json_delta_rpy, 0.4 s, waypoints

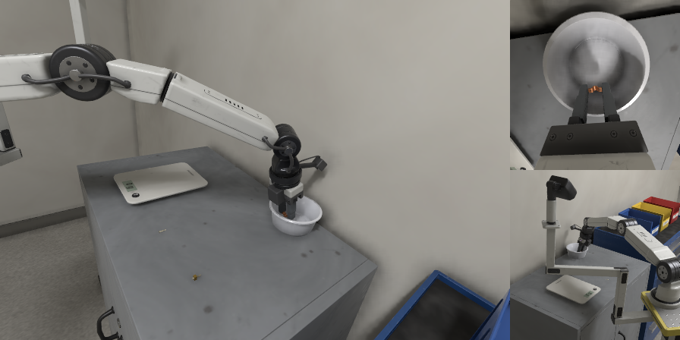R 756 230 46, 19 19 -96, 71 -71 0, 20. Camera 702 -290 389, -6 90 -43, 99 12 11

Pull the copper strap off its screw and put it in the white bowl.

{"arm": {"position": {"x": -0.1, "y": -0.1, "z": -25.1}, "grip": 0.45}}
